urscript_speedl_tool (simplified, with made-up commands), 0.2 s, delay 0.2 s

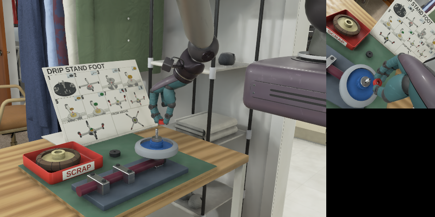R 6 276 899, 0 100 0, -75 0 66, 12, tips 15 33 124, 24 60 126, 6 60 125, -10 42 56, -22 41 51. Camera 447, 1 26 96, 100 -3 0

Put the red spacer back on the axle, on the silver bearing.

speedl(in_tool([-0.004, 0.001, -0.003, 0.01, -0.01, -0.01]), a=5)
rq_move(255)
set_thumb([0.000, 0.000, 0.000])
set_index([0.000, 0.000, 0.000])
set_middle([0.000, 0.000, 0.000])
set_ring([0.000, 0.000, 0.000])
set_little([0.000, 0.000, 0.000])
